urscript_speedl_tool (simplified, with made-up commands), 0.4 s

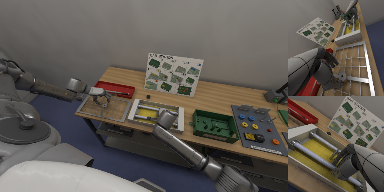R 104 720 411, -7 100 0, 23 1 97, 8, tips 17 38 133, 24 63 135, 1 63 135, -11 47 60. L -298 697 550, 5 100 1, -93 5 -37, 50, tips 13 -17 134, 25 -84 135, 6 -84 135, -11 -43 71. Base. Head 24 49. Camera 761, 0 75 66, 100 0 0

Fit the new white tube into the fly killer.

right: speedl(in_tool([0.002, 0.002, -0.022, 0.00, 0.00, 0.00]), a=5)
right: rq_move(255)
right: set_thumb([0.000, -0.001, -0.002])
right: set_index([0.000, 0.000, 0.000])
right: set_middle([0.000, 0.000, 0.000])
right: set_ring([0.000, 0.000, 0.000])
left: speedl(in_tool([-0.001, -0.001, 0.001, 0.00, 0.00, 0.00]), a=5)
left: rq_move(130)
left: set_thumb([0.000, 0.000, 0.000])
left: set_index([0.000, 0.000, 0.000])
left: set_middle([0.000, 0.000, 0.000])
left: set_ring([0.000, 0.000, 0.000])
set_base([0.000, 0.000, 0.000])
set_head([0.00, 0.00])
